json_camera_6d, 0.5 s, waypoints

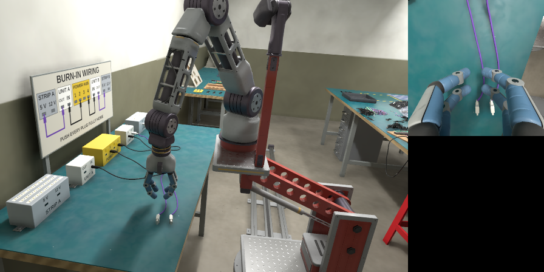R -145 186 994, -7 90 43, 100 5 6, 19, tips 18 -17 147, 18 18 147, -18 18 147, -18 -18 147. Base. Camera 570, 6 -94 -34
{"arm": {"position": [-0.145, 0.186, 0.994], "rotation": [-0.028, -0.434, 0.900, 0.997, 0.053, 0.056], "gripper": 0.019, "thumb": [0.018, -0.017, 0.147], "index": [0.018, 0.018, 0.147], "middle": [-0.018, 0.018, 0.147], "ring": [-0.018, -0.018, 0.147]}, "base": [0.000, 0.000, 0.000]}

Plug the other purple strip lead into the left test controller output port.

{"arm": {"position": [-0.171, 0.212, 0.948], "rotation": [-0.032, -0.443, 0.896, 0.999, -0.004, 0.034], "gripper": 0.019, "thumb": [0.018, -0.017, 0.147], "index": [0.018, 0.018, 0.147], "middle": [-0.018, 0.018, 0.147], "ring": [-0.018, -0.018, 0.147]}, "base": [0.000, 0.000, 0.000]}
